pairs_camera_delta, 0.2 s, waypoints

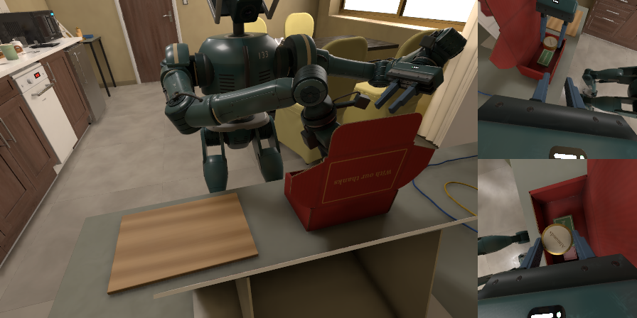R 224 5 574, 43 69 59, 23 55 -81, 56. L 381 -138 619, -68 73 6, -41 -45 79, 30. Base. Camera 1241, -4 -82 -56

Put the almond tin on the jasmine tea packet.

R: position x=+7 y=-1 z=+1 rotation rx=+0.0 ry=-0.2 rz=-0.4 grip=-10 | L: position x=+0 y=+2 z=-2 rotation rx=+0.2 ry=+0.8 rz=-0.8 | base forward=+0 left=+0 turn_left=+0.0
